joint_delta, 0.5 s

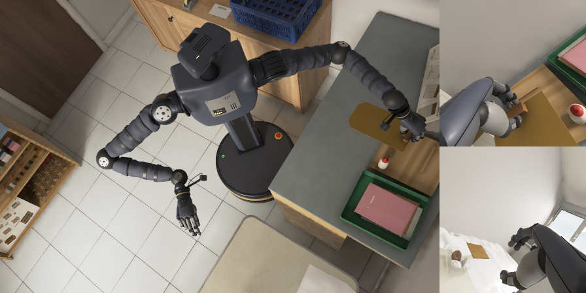R joints 42 75 -79 133 -34 -63 105, 508 -281 1028, 71 -3 -71, 71 -3 71, 46, tips 15 16 124, 24 77 125, 6 78 125, -10 40 66, -21 39 60. L joints -21 60 33 95 46 -67 30, 420 648 971, 1 -1 -100, -77 -63 0, 15, tips 15 -32 124, 24 -62 125, 6 -62 125, -10 -43 56, -22 -41 51. Torso joints 771. Base. Camera 855 106 2454, -42 -12 -90, 27 93 -25

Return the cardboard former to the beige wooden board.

R502494500497501503496499t500500499i500500500m500500499r500500500l500500500 L425469600507507488473485t502484495i499507498m500507498r500500500l501501501 B500500470
